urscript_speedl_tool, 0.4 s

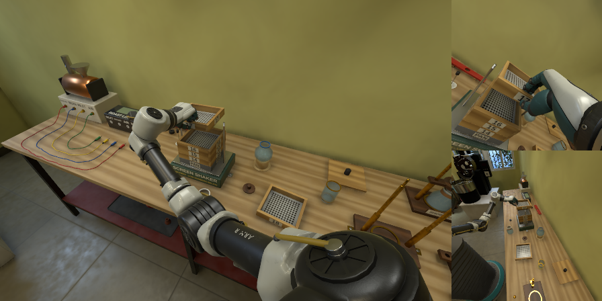R -133 425 649, 27 86 43, 33 -50 80, 9, tips 15 33 124, 24 57 125, 7 58 126, -10 43 56, -22 42 51. Base. Head -42 40. Camera 730, 1 65 76, 100 -1 0

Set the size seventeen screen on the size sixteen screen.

speedl(in_tool([0.006, -0.063, 0.099, -0.01, 0.00, -0.01]), a=5)
rq_move(255)
set_thumb([0.000, 0.000, 0.000])
set_index([0.000, 0.000, 0.000])
set_middle([0.000, 0.000, 0.000])
set_ring([0.000, 0.000, 0.000])
set_little([0.000, 0.000, 0.000])
set_base([0.000, 0.000, 0.000])
set_head([0.00, 0.00])
